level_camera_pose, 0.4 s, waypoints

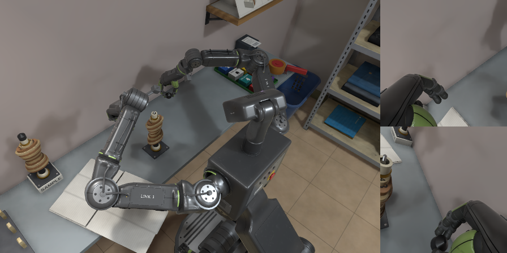R -46 904 1008, 1 100 0, -100 1 4, 19, tips 15 29 124, 24 62 125, 6 64 125, -10 43 56, -22 42 51. L -199 820 744, 0 100 0, 73 0 -68, 60, tips 15 -9 124, 23 -84 125, 7 -84 125, -10 -40 66, -21 -39 59. Base. Camera 1123, 4 74 67, 100 -6 0
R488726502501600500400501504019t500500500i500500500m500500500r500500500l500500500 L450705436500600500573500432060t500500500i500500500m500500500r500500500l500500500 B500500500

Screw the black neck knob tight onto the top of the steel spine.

R481711480501600500402501480004t502512496i499494498m500494498r500499500
